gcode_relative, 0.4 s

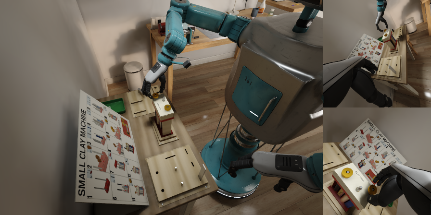R 513 -170 207, 0 0 -100, 99 16 -1, 38, tips 15 20 125, 24 73 125, 6 73 125. L 400 281 252, 1 0 -100, -69 72 0, 84, tips 15 3 124, 21 -96 125, 4 -96 125. Base. Camera 658 340 667, -22 -65 -72, -94 35 -3

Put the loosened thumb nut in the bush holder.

T1 G91 G1 X0.1 Y-0.3 Z0.0 A0.0 B-0.2 C-45.9 S37.9
T2 G91 G1 X0.0 Y0.0 Z0.0 A0.0 B0.0 C0.0 S84.7
